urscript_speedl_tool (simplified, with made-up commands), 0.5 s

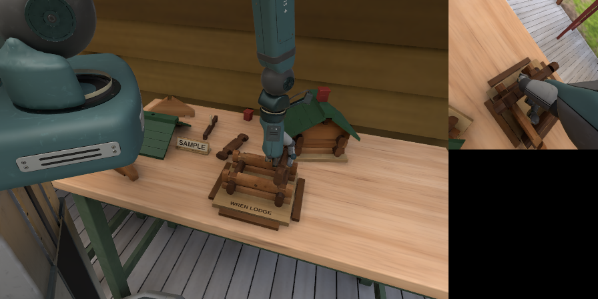R 145 462 648, 7 80 59, -10 60 -79, 0, tips 60 87 73, 22 53 78, 6 33 82. Base. Camera 1375, 1 57 82, 100 -2 0

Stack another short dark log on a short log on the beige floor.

speedl(in_tool([0.016, 0.004, -0.001, 0.00, 0.00, 0.00]), a=5)
rq_move(255)
set_thumb([0.000, 0.000, 0.000])
set_index([0.000, 0.000, 0.000])
set_middle([0.000, 0.000, 0.000])
set_base([0.000, 0.000, 0.000])
